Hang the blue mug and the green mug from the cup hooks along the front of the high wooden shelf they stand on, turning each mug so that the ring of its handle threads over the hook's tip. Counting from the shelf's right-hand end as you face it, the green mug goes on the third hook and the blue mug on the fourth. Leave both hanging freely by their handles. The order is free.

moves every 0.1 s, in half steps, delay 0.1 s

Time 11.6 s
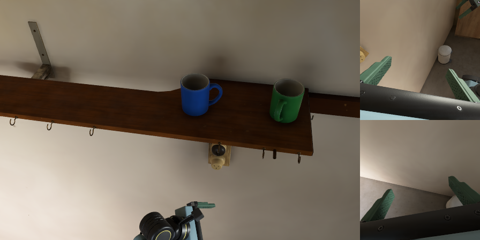C544 R658791370486566573598498521110e696795275 L518737388575556535515538409110e445757325

hold
L496490502500498500500
L491474506501494498500
L482450509503490495500
L474428514504484493500
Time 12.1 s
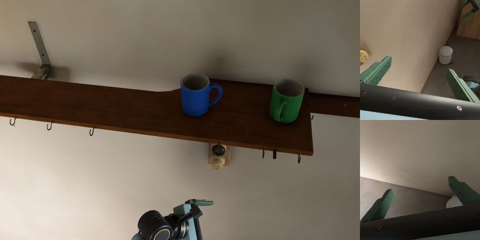C544 R658791370486566573598498521110e696795275 L516733389574555538518538409110e445756325

L466410515507480490500
L463400516508478488500
L463396516508478488500
L461394515509478487500
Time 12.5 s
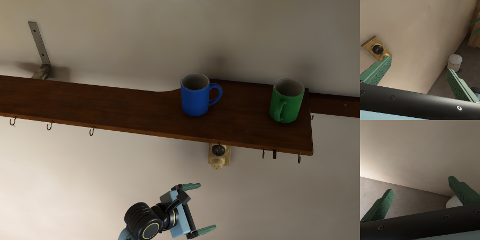C544 R658791370486566574598498521110e696795275 L509713392571547552534541415110e446750329

L461392515509476487500
L461392515509476487500
L463392519510476485500
L466392525510478482500
